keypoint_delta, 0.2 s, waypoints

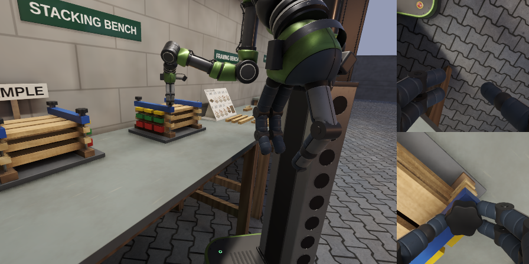R -138 146 1043, 0 100 0, 19 0 -98, 29, tips 0 -24 145, 12 23 146, -12 22 147. L 119 95 258, 0 100 0, 26 0 -96, 37, tips 0 28 145, 12 -26 146, -12 -27 147. Base. Camera 354, 1 28 96, 100 -4 0

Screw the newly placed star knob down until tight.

R501500500497499505503499497t500498500i500502500m500502500 L500500500501500496499500505t500500500i500501500m500500500 B500500500
